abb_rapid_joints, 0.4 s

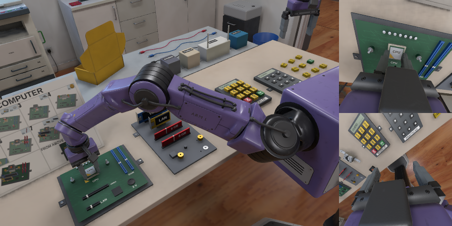R joints 155 49 52 107 91 118 -151, 421 -229 319, 0 0 -100, -39 -92 0, 94. L joints 129 40 -25 65 14 -64 -21, 455 644 26, -2 0 -100, 11 -99 0, 37. Torso joints 708. Base. Camera -205 612 718, 72 -32 -62, -46 -88 -8
T_ROB_R: MoveAbsJ [155.0,49.4,52.3,107.0,90.7,118.0,-151.1], vmax, fine, tool0;
T_ROB_R: g_MoveTo 94.0;
T_ROB_L: MoveAbsJ [128.6,39.7,-25.0,64.8,14.3,-64.0,-20.6], vmax, fine, tool0;
T_ROB_L: g_MoveTo 36.7;
Set_torso [707.9];
Set_base [0.0,0.0,0.0];

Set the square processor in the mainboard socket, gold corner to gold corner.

T_ROB_R: MoveAbsJ [155.0,49.3,52.3,106.9,90.7,118.0,-151.1], vmax, fine, tool0;
T_ROB_L: MoveAbsJ [127.9,39.9,-24.7,64.3,14.4,-64.1,-20.5], vmax, fine, tool0;
T_ROB_L: g_MoveTo 34.3;
